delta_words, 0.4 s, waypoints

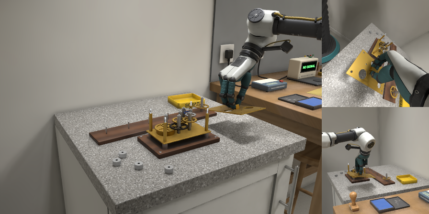R 221 265 809, 0 100 -1, -86 0 -52, 9, tips 15 37 123, 24 61 125, 6 61 124, -10 43 55, -22 42 51. Base. Camera 1227, 0 32 95, 100 0 0

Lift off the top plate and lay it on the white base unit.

R down 56 near 1 tipaway 0 close 9t502519492i498490496m499489495r500500500l501499501 B500500500
